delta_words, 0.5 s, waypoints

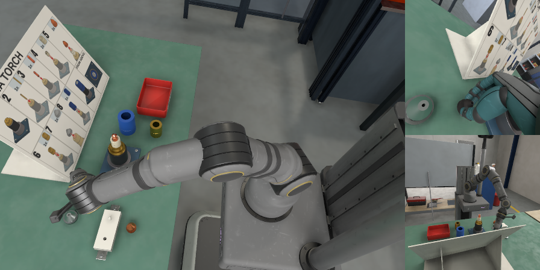R -229 788 329, 0 100 0, -48 0 88, 14, tips 12 23 105, 17 50 106, 3 51 105. Base. Camera 815, 10 82 56, 99 -12 0

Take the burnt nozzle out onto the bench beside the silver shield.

R down 6 away 2 tipaway 0 close 14t503512497i500490496m500498499 B500499499
